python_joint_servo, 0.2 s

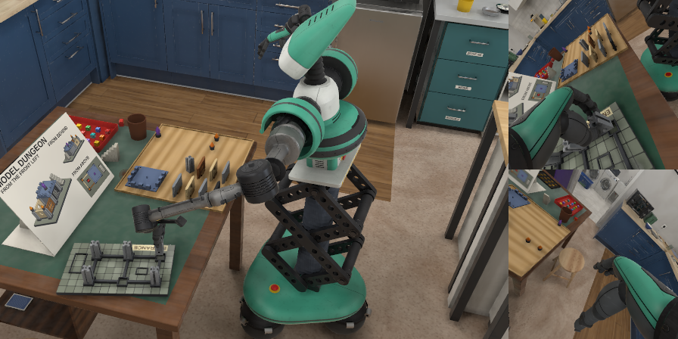R joints 7 59 49 139 85 -108 19, 335 -341 315, 1 0 -100, 98 20 1, 96, tips 15 -12 123, 21 106 124, 4 106 125, -13 107 122, -28 104 102. L joints 55 102 -71 78 144 -73 -104, 336 569 94, 1 0 -100, -43 90 -1, 18, tips 15 -29 124, 24 -62 125, 6 -63 125, -10 -43 55, -22 -42 51. Torso joints 218. Base. Camera -339 1459 1255, 30 -72 -62, -91 -41 4
right.servo_j([0.130, 1.033, 0.852, 2.432, 1.481, -1.889, 0.328])
right.gripper.move(0.096)
right.move_thumb(0.015, -0.012, 0.123)
right.move_index(0.021, 0.106, 0.124)
right.move_middle(0.004, 0.106, 0.125)
right.move_ring(-0.013, 0.107, 0.122)
right.move_little(-0.028, 0.104, 0.102)
left.servo_j([0.961, 1.780, -1.241, 1.357, 2.508, -1.268, -1.817])
left.gripper.move(0.018)
left.move_thumb(0.015, -0.029, 0.124)
left.move_index(0.024, -0.062, 0.125)
left.move_middle(0.006, -0.063, 0.125)
left.move_ring(-0.010, -0.043, 0.055)
left.move_little(-0.022, -0.042, 0.051)
torso.move(0.218)
base.move(0.000, 0.000, 0.000)

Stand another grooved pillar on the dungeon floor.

right.servo_j([0.130, 1.032, 0.853, 2.432, 1.480, -1.890, 0.327])
left.servo_j([0.956, 1.771, -1.245, 1.336, 2.503, -1.275, -1.834])
left.gripper.move(0.004)
left.move_thumb(0.016, -0.045, 0.119)
left.move_index(0.022, -0.055, 0.123)
left.move_middle(0.005, -0.054, 0.122)
left.move_ring(-0.011, -0.044, 0.055)
left.move_little(-0.021, -0.042, 0.051)
